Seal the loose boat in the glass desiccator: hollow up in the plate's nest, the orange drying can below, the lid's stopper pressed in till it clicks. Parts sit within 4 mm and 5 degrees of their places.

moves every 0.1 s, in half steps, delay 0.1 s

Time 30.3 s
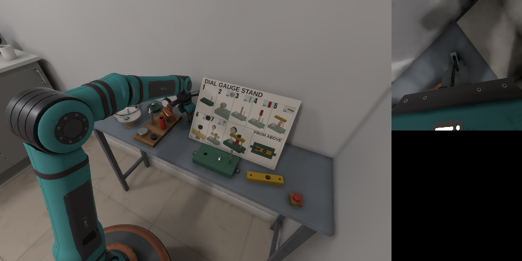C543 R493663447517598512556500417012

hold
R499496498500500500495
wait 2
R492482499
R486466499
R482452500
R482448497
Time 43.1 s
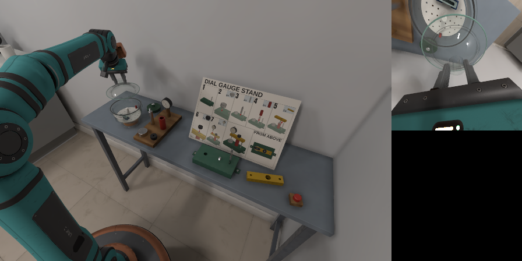C543 R406613457496594535401499490034

R524530421499520498500
R513532454499512498500
R506524482
hold
hold
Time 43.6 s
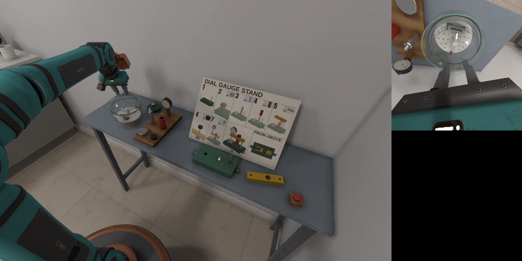C543 R410620445501594534400500502034

hold
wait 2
R499508498
R497518500498500501500
R497526500
R499522498
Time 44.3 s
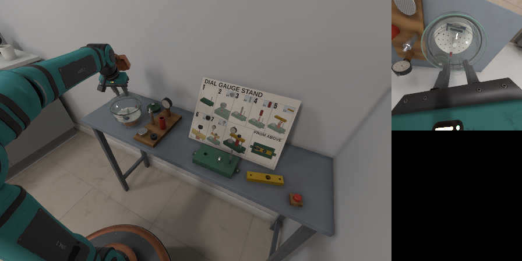C543 R410622445501594534400500502034

R500512497
hold
hold
R500498497500500500514
hold
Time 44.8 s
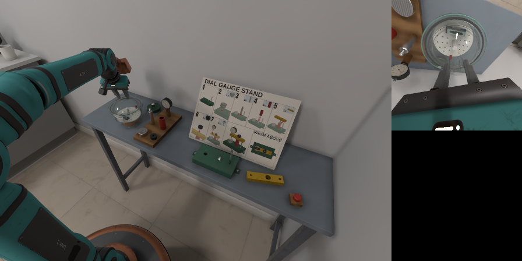C543 R410625445500594534400500502034

hold
hold
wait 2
R500482500
R505464496
R521450484
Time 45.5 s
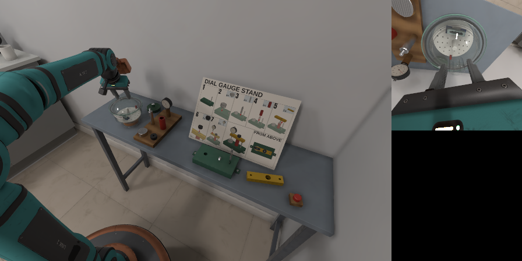C543 R410625445500594534400500502048

R545446466500500500497
R576454444
R601464428500502500500
R615476419500506500500
R619484415500510500500
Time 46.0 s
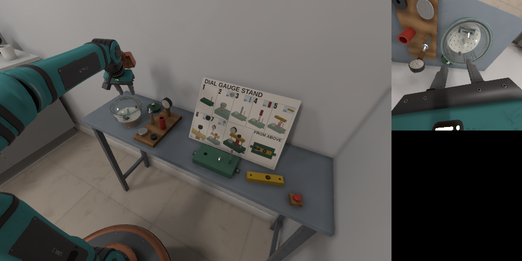C543 R421615437500594534400499502045

R621492413500514500500
R621496411500516500500
R621500411500518497500
R621502411500520497500
R622506412500520497500
